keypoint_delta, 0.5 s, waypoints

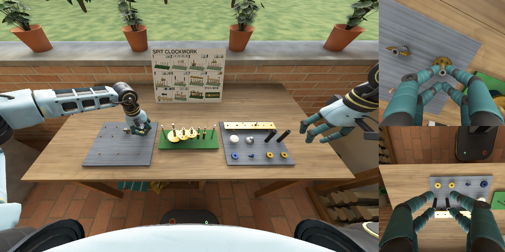R 407 344 230, 0 100 0, -100 0 0, 29, tips 19 -22 131, 19 22 131, -19 22 131, -19 -22 131. L -228 503 361, 0 100 0, 92 0 38, 6, tips 19 12 130, 19 -10 131, -19 -6 130, -19 6 130. Base. Head 0 52. Camera 551, 0 79 61, 100 0 0

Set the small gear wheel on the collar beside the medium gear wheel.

R500500500504500500495500500t500500500i500500500m500500500r500500500 L507466499493500498505500502t500493497i500513494m500509495r500491495 B500500500
